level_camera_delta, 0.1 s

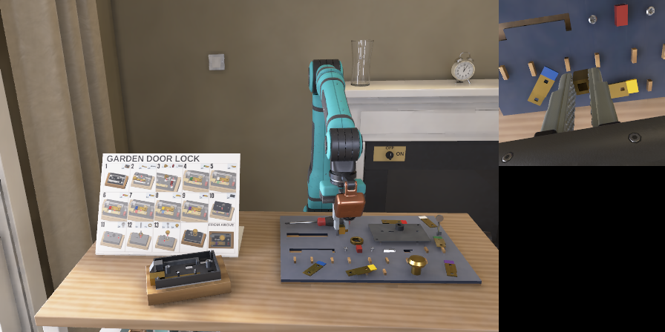R 231 563 1120, 1 100 0, 100 -1 3, 15. Camera 681, -1 33 94, 100 3 0

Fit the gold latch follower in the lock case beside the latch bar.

R423500487500495501485
